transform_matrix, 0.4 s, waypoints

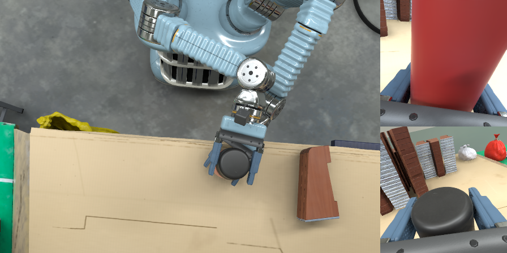R 638 91 242, 97 -15 -18, -16 -99 0, 77. L 636 84 54, 87 -48 -13, -49 -87 0, 78. Camera 632 -3 1139, -10 -1 -99, -9 100 0
right matrix: 0.177 -0.156 0.972 0.638 -0.027 -0.988 -0.153 0.091 0.984 0.001 -0.179 0.242; gripper: 0.077
left matrix: 0.117 -0.487 0.865 0.636 -0.066 -0.873 -0.483 0.084 0.991 0.000 -0.134 0.054; gripper: 0.078

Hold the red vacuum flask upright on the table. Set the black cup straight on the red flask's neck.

right matrix: 0.177 -0.191 0.965 0.638 -0.022 -0.981 -0.190 0.091 0.984 0.012 -0.178 0.241; gripper: 0.067
left matrix: 0.123 -0.486 0.865 0.636 -0.067 -0.874 -0.481 0.085 0.990 0.001 -0.140 0.055; gripper: 0.068
